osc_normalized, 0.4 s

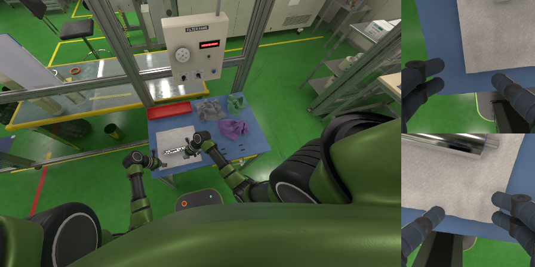R 405 -36 868, 9 -3 -100, 30 -95 5, 49, tips 0 -34 145, 12 33 146, -12 33 146. L 382 200 869, 14 4 -99, -22 -97 -7, 50, tips 0 34 145, 12 -33 147, -12 -33 147. Base. Camera 94 -15 1753, 45 -11 -88, -23 -97 0

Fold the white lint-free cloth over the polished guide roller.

[-0.085, -0.107, -0.048, 0.054, 0.098, -0.367, 0.21, 0.000, 0.000, 0.000, 0.000, 0.000, 0.000, 0.000, 0.000, 0.000, 0.029, -0.144, -0.053, -0.064, 0.167, 0.269, 0.21, 0.000, 0.000, 0.000, 0.000, 0.000, 0.000, 0.000, 0.000, 0.000, 0.000, 0.000, 0.000]
